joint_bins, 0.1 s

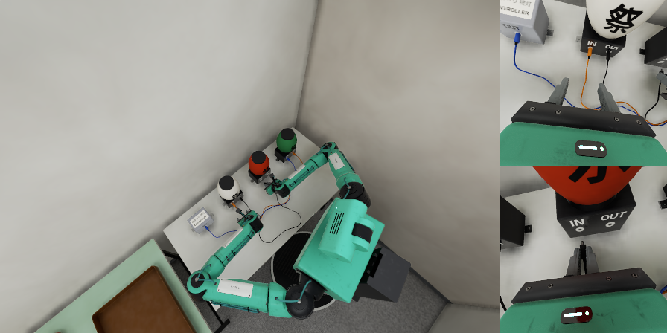R joints 49 48 -88 118 8 -78 -85, 541 -227 810, 66 -15 -74, -21 -98 0, 11. L joints 83 31 -110 123 35 -73 -87, 520 60 908, 55 -13 -82, -22 -98 0, 58. Torso joints 678. Base. Camera 210 264 2202, 32 -34 -88, -81 -59 -7

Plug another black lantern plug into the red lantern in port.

129 127 128 125 129 130 127 1 128 128 128 128 128 128 128 135 128 128 128 128
